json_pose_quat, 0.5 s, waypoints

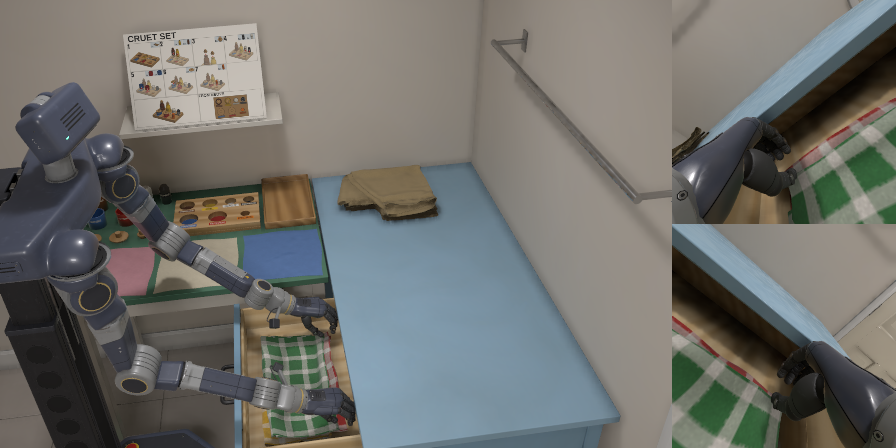R 589 -175 703, 37 2 -93, 93 5 37, 21, tips 15 28 124, 21 66 125, 4 63 125, -13 65 122, -28 68 109. L 589 142 704, 37 -2 -93, -93 5 -37, 21, tips 15 -28 124, 21 -65 125, 4 -63 125, -12 -66 122, -27 -68 109. Base. Camera 481 -1352 2117, 8 82 -57, 99 -13 -4
{"right": {"position": [0.589, -0.175, 0.703], "rotation": [0.130, 0.676, 0.712, 0.140], "gripper": 0.021, "thumb": [0.015, 0.028, 0.124], "index": [0.021, 0.066, 0.125], "middle": [0.004, 0.063, 0.125], "ring": [-0.013, 0.065, 0.122], "little": [-0.028, 0.068, 0.109]}, "left": {"position": [0.589, 0.142, 0.704], "rotation": [0.130, -0.676, 0.712, -0.137], "gripper": 0.021, "thumb": [0.015, -0.028, 0.124], "index": [0.021, -0.065, 0.125], "middle": [0.004, -0.063, 0.125], "ring": [-0.012, -0.066, 0.122], "little": [-0.027, -0.068, 0.109]}, "base": [0.000, 0.000, 0.000]}

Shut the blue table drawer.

{"right": {"position": [0.548, -0.176, 0.765], "rotation": [0.105, 0.671, 0.725, 0.111], "gripper": 0.023, "middle": [0.004, 0.065, 0.125], "ring": [-0.013, 0.065, 0.121], "little": [-0.027, 0.068, 0.109]}, "left": {"position": [0.548, 0.142, 0.766], "rotation": [0.103, -0.673, 0.724, -0.113], "gripper": 0.022, "index": [0.021, -0.066, 0.125], "middle": [0.004, -0.065, 0.125], "little": [-0.027, -0.068, 0.110]}}
